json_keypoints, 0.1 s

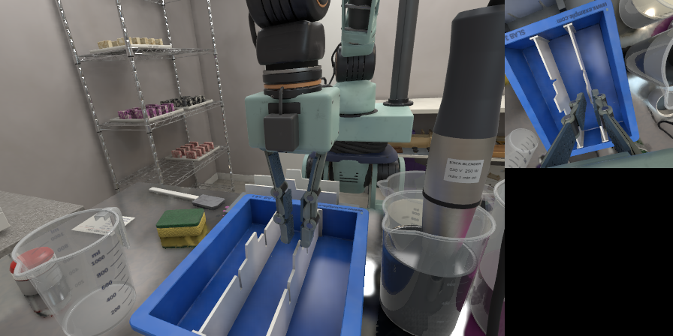R 635 -22 118, 0 0 -100, 4 100 0, 15. Base. Camera 931 62 334, -84 -40 -37, -40 91 -9
{"arm": {"points": [635.1, -21.8, 238.5, 634.3, -39.7, 118.5, 635.6, -4.7, 118.4]}, "base": [0.0, 0.0, 0.000]}

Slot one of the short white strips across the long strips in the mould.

{"arm": {"points": [615.0, -27.4, 252.5, 611.8, -45.0, 132.5, 617.9, -10.5, 132.4]}, "base": [-0.1, 0.1, 0.000]}
